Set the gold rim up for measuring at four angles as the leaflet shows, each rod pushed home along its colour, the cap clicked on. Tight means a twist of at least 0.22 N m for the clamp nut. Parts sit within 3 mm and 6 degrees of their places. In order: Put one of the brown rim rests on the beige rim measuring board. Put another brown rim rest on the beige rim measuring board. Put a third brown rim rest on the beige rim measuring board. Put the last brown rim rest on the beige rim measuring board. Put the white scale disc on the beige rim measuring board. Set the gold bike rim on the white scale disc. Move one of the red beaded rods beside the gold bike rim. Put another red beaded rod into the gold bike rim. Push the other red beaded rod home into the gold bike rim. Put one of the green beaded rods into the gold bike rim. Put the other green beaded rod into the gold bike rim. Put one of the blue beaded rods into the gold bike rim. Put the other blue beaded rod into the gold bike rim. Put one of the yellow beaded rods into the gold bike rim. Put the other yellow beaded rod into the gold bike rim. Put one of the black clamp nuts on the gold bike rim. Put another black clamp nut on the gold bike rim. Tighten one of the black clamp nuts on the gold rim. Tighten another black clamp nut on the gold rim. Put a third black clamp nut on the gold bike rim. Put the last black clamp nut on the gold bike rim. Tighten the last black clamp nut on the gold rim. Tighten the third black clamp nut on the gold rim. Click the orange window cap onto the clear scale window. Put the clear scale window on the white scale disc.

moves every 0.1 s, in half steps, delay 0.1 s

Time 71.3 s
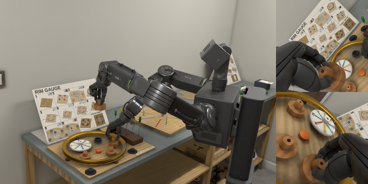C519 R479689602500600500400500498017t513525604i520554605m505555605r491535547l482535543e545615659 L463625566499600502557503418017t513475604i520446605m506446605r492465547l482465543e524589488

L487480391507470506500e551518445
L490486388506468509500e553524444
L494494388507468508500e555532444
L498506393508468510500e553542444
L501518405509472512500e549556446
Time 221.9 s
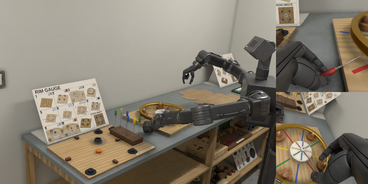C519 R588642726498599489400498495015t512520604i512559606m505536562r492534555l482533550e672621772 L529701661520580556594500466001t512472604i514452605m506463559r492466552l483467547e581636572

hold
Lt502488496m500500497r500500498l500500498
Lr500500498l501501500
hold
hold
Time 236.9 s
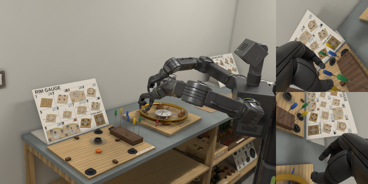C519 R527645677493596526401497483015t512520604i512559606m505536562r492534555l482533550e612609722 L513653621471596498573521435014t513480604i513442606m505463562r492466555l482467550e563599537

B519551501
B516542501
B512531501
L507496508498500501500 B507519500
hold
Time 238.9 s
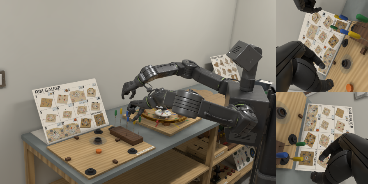C519 R490648647488587547403499476015t512520604i512559606m505536562r492534555l482533550e579609682 L500653592450586492552522418014t513480604i513442606m505463562r492466555l482467550e550600506

R428508464525494507500 L509504462477530529500
L507504465476528527500
L507502474482522520500
R498498501
hold
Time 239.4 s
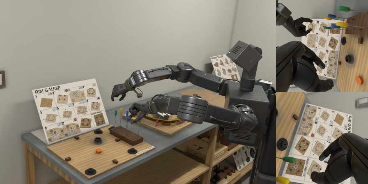C519 R479649642484580558404500473015t512520604i512559606m505536562r492534555l482533550e571610666 L501654585434575491532517407014t513480604i513442606m505463562r492466555l482467550e554601499

hold
hold
hold
hold
hold
L503498503
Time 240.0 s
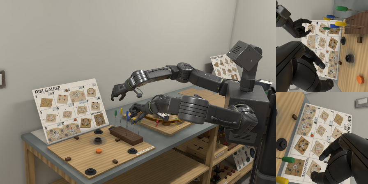C519 R478649642483580558404499473015t512520604i512559606m505536562r492534555l482533550e571610666 L501654585434574491531516406014t513480604i513442606m505463562r492466555l482467550e555602498

R505500502 L503498503
L503498503
hold
R503498503
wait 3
R500530500
R497562499
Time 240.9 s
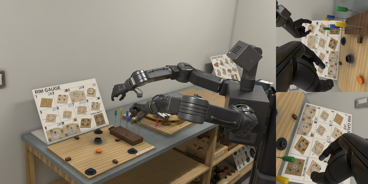C519 R478649642483580558404499473015t512520604i512559606m505536562r492534555l482533550e571610666 L501654585434574491531516406014t513480604i513442606m505463562r492466555l482467550e555602498

R497582499501498497500
R497582499
R500568500e493532492
R502554499 Le499494507
R504534500
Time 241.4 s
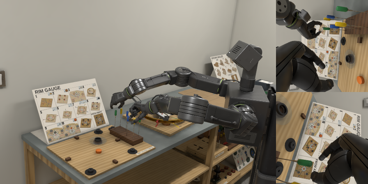C519 R477662642484580558404501472015t512520604i512559606m505536562r492534555l482533550e569617665 L501654585434574491531516406014t513480604i513442606m505463562r492466555l482467550e555602498

hold
hold
hold
hold
hold
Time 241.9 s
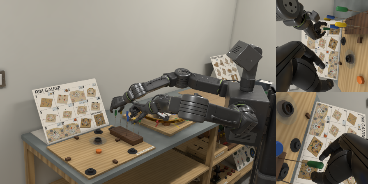C519 R478666642484580558404501472015t512520604i512559606m505536562r492534555l482533550e569619665 L501654585434574491531516406014t513480604i513442606m505463562r492466555l482467550e555601498

Rt500504501i500493500
hold
Rt500504500i501492499
Rt500506500i501492500
Rt500506500i501494500
Rt500505500i500494500
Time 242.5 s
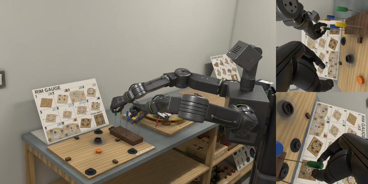C519 R478666642484580558404501472004t512526605i513549606m505536562r492534555l482533550e569619665 L501654585434574491531516406014t513480604i513442606m505463562r492466555l482467550e555601498

Rt500502499
Rt501506498i502492497m500500499r500500499
Rt501511496i502488495m500500497r500500497l501500498
Rt501513496i502488495
Ri502488495m500500497l501500498
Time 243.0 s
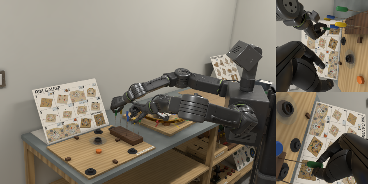C519 R477667642484580558404501472001t513528604i513547606m505537560r492534553l482533549e569619665 L501654585434574491531516406014t513480604i513442606m505463562r492466555l482467550e555601498

Rm501500497r500500498l500500498
Rt501512496i502487495r500500498
Rt501513496m500500497r500500498l500500498
Rr500500498
Rm500500497r500500498l500501498
Rr500501498
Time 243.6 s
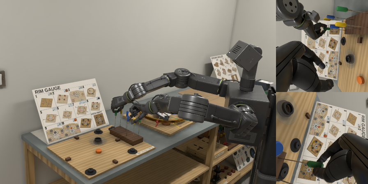C519 R478667642484580558404501472001t512529604i513547606m505537555r492533550l482533545e569619665 L501654585434574491531516406014t513480604i513442606m505463562r492466555l482467550e555601498

R504494500
R504488500m500501499r500501499l500501499
R504476500
R502456499
R503434501496502501500m500500499r500501499l500501499 L511496522497504503500
R504410499490504502500 L523492558492512512500
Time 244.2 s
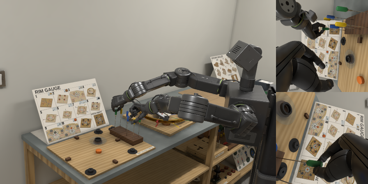C519 R477664642484580558404501472000t512532604i514545605m506538553r492535548l482535544e569617666 L501654585434574491531516406014t513480604i513442606m505463562r492466555l482467550e555601498

R506400500479508502500 L534488592486518519500
R504402505468512500500r499501499 L542488615483522522500e461474602
R503416507461514500500t501497502i500502501m500499510r500498508l501497507 L542488621481524523500
R502442506468510500500t501500502i500500501 L533490592485520517500
Rt501502501r500499507
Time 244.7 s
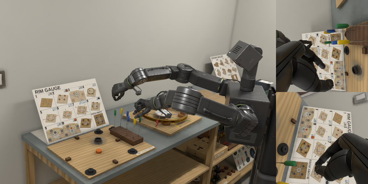C519 R478647642486587547403496478000t512533603i514543605m506537555r492535549l482534544e571611667 L506652601425566492519511403014t513480604i513442606m505463562r492466555l482467550e549597512

Rt500505500
Rt501506498i501494498 L503498503501502502500
Rt501509497i501490497m500500498r500500498l500500498
Rt501505498i501494498m500500497
Ri501494498r500500497
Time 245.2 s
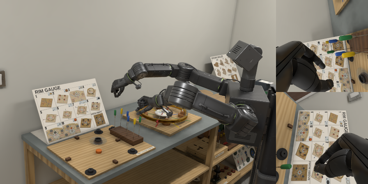C519 R478643642487591540402495480000t512535605i514543605m506537562r492534555l482533549e571610667 L508651608422563494514508401014t513480604i513442606m505463562r492466555l482467551e548596518

Rt501504499i501497499m500500498l500501499
Rr500501499
Ri500498500
Rt501504499i500499500m500500501r500500501l500500501
Rt501506498i500497499
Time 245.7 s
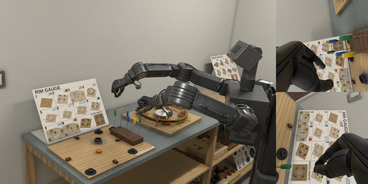C519 R478643642487591540402495480000t512534605i514543605m506537559r492534552l482534547e571610667 L508651608422563494514508401014t513480604i513442606m505463562r492466555l482467551e548596518

R503502501504498500500t501505498 L501500491499502503500
R504512499515494500500t501498499i500503500m500500501r500500501 L497502467497506510500
R503524497528492500500t500489500i499512501m500500502r500500502l500500501 L491504441499510518500
R504532494537488500500t501485500i499517500m500500502 L489506423498514522500
R501532493537488500500t500488500i499513500 L489508425498514522500
R502522495r500500501l501500501 L493506449
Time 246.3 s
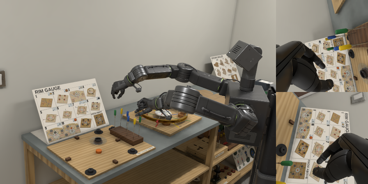C519 R478646642485586549403497476006t512526604i513553606m506537561r492534555l482533549e571611666 L506651601418557498509508401014t513480604i513442606m505463562r492466555l482467551e549599509

hold
L500500494
Rt500500501i499499499 L503498501
hold
Rt500501500
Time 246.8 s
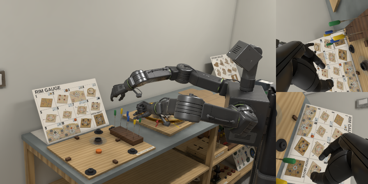C519 R478649642483580558404500472016t512519604i513559606m506537562r492534556l482533550e570612665 L505652595414551501504508400014t513480604i513442606m505463562r492466555l482467551e552603502

hold
R503500501
R503524501
R501556502
R501576502
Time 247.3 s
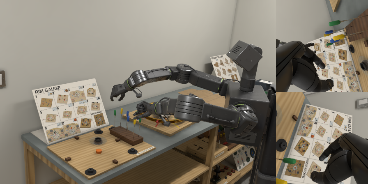C519 R477650642483580558404500472014t512520604i512558605m506537562r492534556l482533550e570612665 L505652595414551501504508400014t513480604i513442606m505463562r492466555l482467551e552603502

R501580502
R501568502503500501500e493528492
R503556501e495524493
R504538500
hold
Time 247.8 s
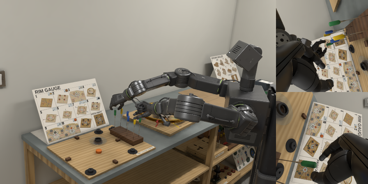C519 R477663642483579558404500473014t512520604i512558605m506537562r492534556l482533550e569618665 L505652595414551501504508400014t513480604i513442606m505463562r492466555l482467551e552603502

hold
hold
hold
R503498503498502501500
R501500504
hold
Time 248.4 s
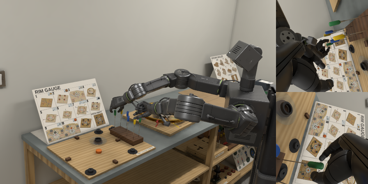C519 R477666642483579558404500473014t512520604i512558605m506537562r492534556l482533550e569620665 L505652595414551501504508400014t513480604i513442606m505463562r492466555l482467551e552603502

hold
R503498501
hold
hold
Rt500505500i500496500
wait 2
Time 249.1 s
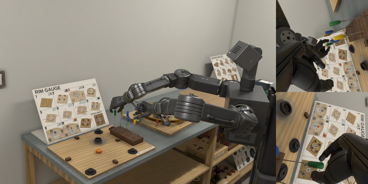C519 R477667642484580558404500473011t512523604i512556605m506537562r492534556l482533550e569620665 L505652595414551501504508400014t513480604i513442606m505463562r492466555l482467551e552603502

Rt500504500i500496500
Rt500504500
Rt500504500i500496500
Rt500504500i500496500
Rt500504500i500496500
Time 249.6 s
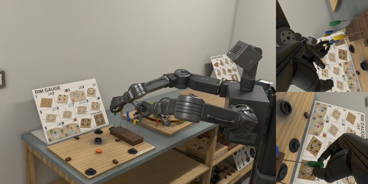C519 R477667642484580558404500473003t513528604i513552605m506537562r492534556l482533550e569620665 L505652595414551501504508400014t513480604i513442606m505463562r492466555l482467551e552603502

Rt500502499i500499499
Rt501506498i501494498m500500499r500500499l500500499
Rt501510496i502490496m500500497r500500497l500500498
Rt501511496i502489496
Rm500500497l500500498
Rm500500497r500500498l500500498
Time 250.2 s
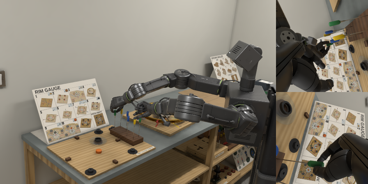C519 R477667642484580558404500473000t513530604i513550605m506537559r492534553l482533548e569620665 L505652595414551501504508400014t513480604i513442606m505463562r492466555l482467551e552603502

Rr500500498
Rm500500497r500500498l501500498
hold
Rm500500498r500500498l500500498
Rm500500498r500500498
R504496500
R504490500
R504476500m500501499r500501499l500501499
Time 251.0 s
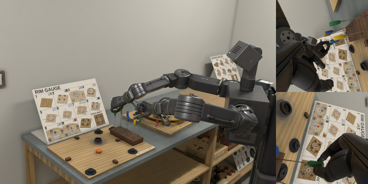C519 R477666642484580558404500473000t513530604i513550605m506537554r492534549l482533544e569620665 L505652595414551501504508400014t513480604i513442606m505463562r492466555l482467551e552603502

R503458501
R504440500496500500500 L506498515500504506500e493498514
R509424501489502500500 L514496542499512518500
R513424499480506499500r499501499l500501499 L522496566496518527500
R520438501468510500500 L527496584496522534500
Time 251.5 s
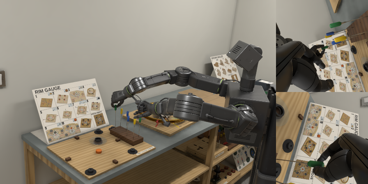C519 R477657642484581556404499474001t513530604i513550605m506538553r492535548l482534543e570616666 L506652598412547503501508400014t513480604i513442606m505463562r492466555l482467551e551602503

R523456499461514500500 L529496590495524536500
R528468500455516501500 L530498591496524538500e465524570
R527474498454516499500 L530496591496524538500e469522573
R527476498452516500500 L529496590498524538500e473522573
R527476498452516500500 L525496574498522533500e480520558
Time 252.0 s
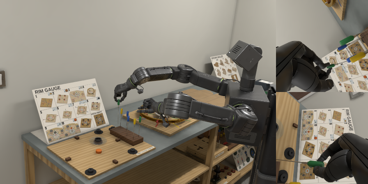C519 R482649641488593534402493484001t513530604i513550605m506538553r491535547l482535542e573613672 L511650616405525516484503401014t513480604i513442606m505463562r492466555l482467551e544606516

R529476497453516501500 L517498549
R529476497452516500500e519504538
R528476495452516500500
R528478495452516500500
R529478497454516499500
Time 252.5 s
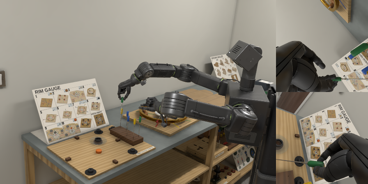C519 R487645639489599503401489498001t513530604i513550605m506538553r491535547l482535542e577614680 L513650624404514524476500403014t513480604i513442606m505463562r492466555l482467551e542608524

R529478497455516501500
R529478497453516501500
R529480497453516501500
R529480497452516500500
R525482497461512498500
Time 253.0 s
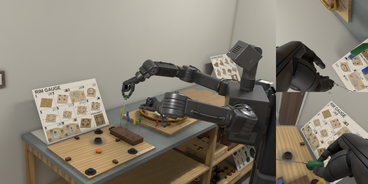C519 R492641638487596474401490512001t513530604i513550605m506538553r491535547l482535542e582617688 L513650624404514524476500403014t513480604i513442606m505463562r492466555l482467551e542608524

R516488498474508500500
hold
hold
hold
hold
Rt502510497r500501500
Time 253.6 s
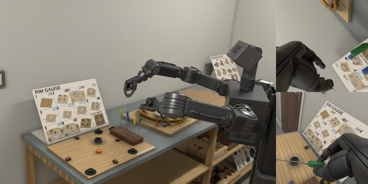C519 R494639637485591461402492518001t513530604i513550605m506538553r491535547l482535542e585620692 L513650624404514524476500403014t513480604i513442606m505463562r492466555l482467551e542608524

hold
R503500497 L501498497
hold
hold
R501500497
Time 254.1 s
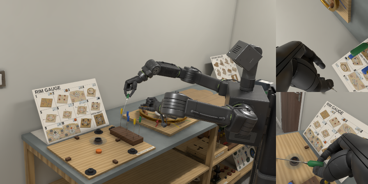C519 R494639637485591461402492518001t513530604i514550605m506538553r491536547l482535542e585620691 L513650624404514524476500403014t513480604i513442606m505463562r492466555l482467551e542608524

hold
hold
hold
Rl501499501
hold
hold
Rl501499501
Rr500500499
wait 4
L504532500
L504562500
L505584502e485564517
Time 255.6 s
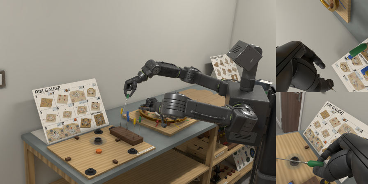C519 R494639637485591461402492518001t513530604i514550605m506538553r491536547l483534544e584620691 L513652624404514524476500403014t513480604i513442606m505463562r492466555l482467551e542609524

L504582500e488562520
Re499494498 L504570500e491550516
L504554500
L504534500
hold
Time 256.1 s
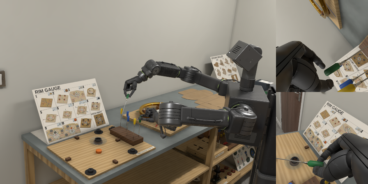C519 R494640637485591461402492518001t513530604i514550605m506538553r491536547l483534544e585620691 L514666624404514524476500403014t513480604i513442606m505463562r492466555l482467551e540620527

hold
hold
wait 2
Lt500495500i500507500
hold
Li501507499
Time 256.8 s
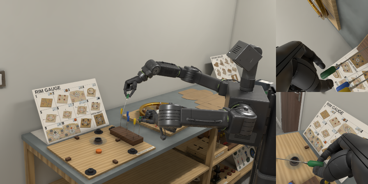C519 R494640637485591461402492518001t513530604i514550605m506538553r491536547l483534544e585619691 L514668624404514524476500403013t513479604i513443606m505463562r492466555l482467551e540622527

Lt500496500i501507499
Lt500496500i501506500
Lt500496500
Lt500498499i500502499
Lt501494498i501506497m500500499r499500499l500500498
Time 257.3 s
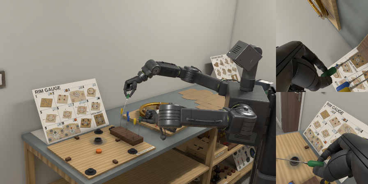C519 R494640637486591461402492518001t513530604i514550605m506538553r491536547l483534544e585619691 L514668624404514524476500403003t513474605i514452606m505463562r492466555l482467551e540622527

Lt501489496i502510495m501500497r500500497l501500498
Li502510496
Lt500489496i501510496m500500497r500500498l501500498
Li501511496m500500497r500500498
Lt501490497r500500498l500500498
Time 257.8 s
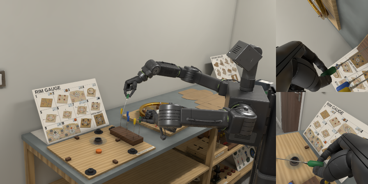C519 R494640637486591461402492518001t513530604i514550605m506538553r491536547l483534544e585619691 L514668624404514524476500403002t513472604i514453605m506463559r492466552l483467548e540622527

Lm500500497r500500498l500500498
hold
Lt501489497i502510496m500500498r500500498l500500498
Lm500500498
L501496497
L501490497m500499498r499499499l500499499
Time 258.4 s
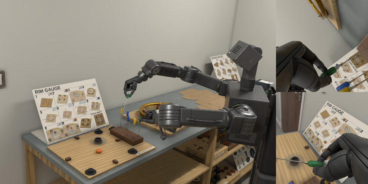C519 R494640637486591461402492518001t513530604i514550605m506538553r491536547l483534544e585619691 L514668624404514524476500403002t513472604i514453605m505463555r492466549l482467545e540622527

L502476499
L502458499
L502434499502498499500e507454495
L504408499503496497500r500499499l500499499e511434489
L504386500505492491500e517418493
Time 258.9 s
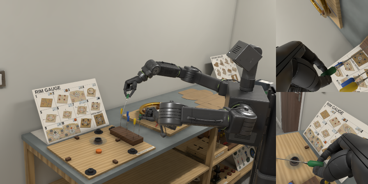C519 R494640637486591461402492518001t513530604i514550605m506538553r491536547l483534544e585619691 L513662624404514524476500403002t513472604i514453605m505462553r491466548l482466544e540618526

L502368499509484486500e521408494
L492370486513478478500e527412487
L476384460515472473500e532426466
L458410433518470469500e533448444
L444434408518468469500e533470426
